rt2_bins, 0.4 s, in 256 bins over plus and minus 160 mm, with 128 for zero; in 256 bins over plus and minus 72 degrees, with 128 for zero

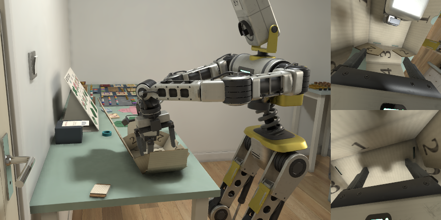R 514 -7 15, 1 0 -100, -1 -100 0, 103. L 512 137 96, -19 0 -98, -98 1 19, 104. Base. Camera 799 1144 497, -29 -93 -25, -96 29 3

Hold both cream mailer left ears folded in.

0 128 128 128 128 128 128 15 116 128 118 128 114 128 21 128 128 128
